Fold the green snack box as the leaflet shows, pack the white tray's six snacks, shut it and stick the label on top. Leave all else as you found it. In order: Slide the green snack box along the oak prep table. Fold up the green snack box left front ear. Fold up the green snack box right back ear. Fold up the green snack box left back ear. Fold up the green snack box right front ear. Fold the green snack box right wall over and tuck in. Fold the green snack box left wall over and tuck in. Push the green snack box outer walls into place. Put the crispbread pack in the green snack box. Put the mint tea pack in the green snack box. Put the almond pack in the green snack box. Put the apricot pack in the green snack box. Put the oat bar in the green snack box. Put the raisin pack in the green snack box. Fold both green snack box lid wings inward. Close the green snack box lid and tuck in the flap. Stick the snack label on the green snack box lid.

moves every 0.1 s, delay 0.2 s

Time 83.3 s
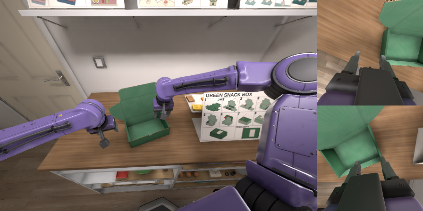C543 R503608348494598520599503515060e577525303 L438609323489594533595500531060e380556251 E482543

Re457469468
R501499501e464478474
R501499501e478488483
Re490495492
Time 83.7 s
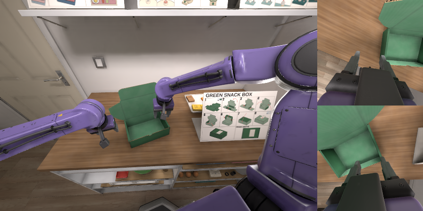C543 R503608348494598520599503515060e564513293 L438609323489594533595500531060e380556251 E482543

hold
hold
hold
hold
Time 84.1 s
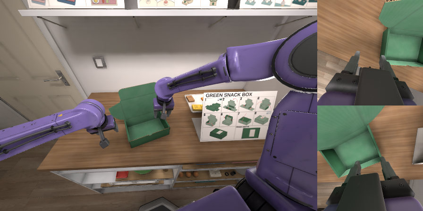C543 R503608348494598520599503515060e558510289 L438609323489594533595500531060e380556251 E482543

E492499
E469495
E436489
E403484
E382480
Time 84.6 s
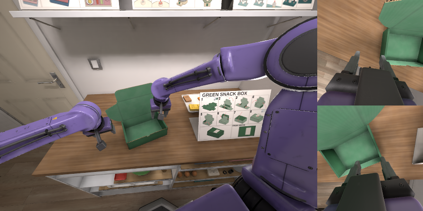C543 R496608348492598520598503520060e554510292 L433609319487594532593500536060e379556244 E479542

E379479
E395482
E428488
hold
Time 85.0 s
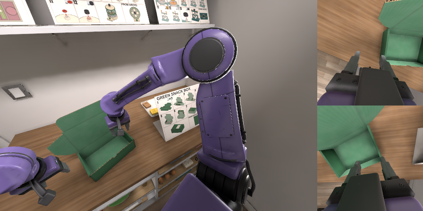C538 R442610333484598514578503562060e520512308 L399611278474594523567500574060e384558187 E452538

hold
hold
hold
hold
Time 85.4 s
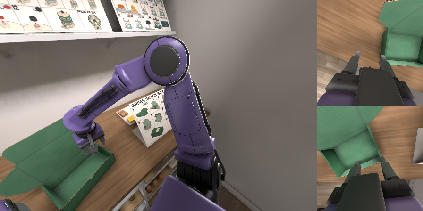C536 R423611320482598511565503576060e504513310 L391612258470594518552500585060e394559166 E441536

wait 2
B500500502
B499500506
B498500512
B497500519
B496500526
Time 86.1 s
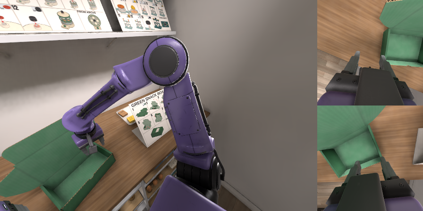C536 R423611320482598511565503576060e504512310 L391612258471594518552500585060e394559166 E441536

L500500499 B495500532
R499500499 B494500538
L500500499 B493500544
B492500549
